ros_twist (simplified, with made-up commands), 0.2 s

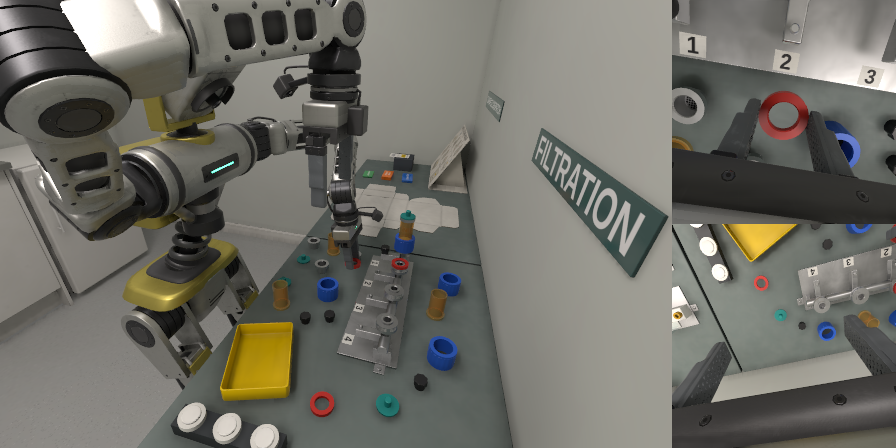R 390 -103 425, 0 0 -100, 0 100 0, 110. L 349 203 81, 17 0 -98, -4 -100 0, 45. Base. Camera 534 -532 594, -27 84 -46, 95 31 1

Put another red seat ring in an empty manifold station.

right_twist: {linear: {x: 0.000, y: 0.000, z: 0.000}, angular: {x: 0.00, y: 0.00, z: 0.00}}
right_gripper: {position: 0.110}
left_twist: {linear: {x: 0.176, y: -0.150, z: 0.114}, angular: {x: 0.00, y: -0.02, z: -0.30}}
left_gripper: {position: 0.039}
cmd_vel: {linear: {x: 0.000, y: 0.000}, angular: {z: 0.00}}
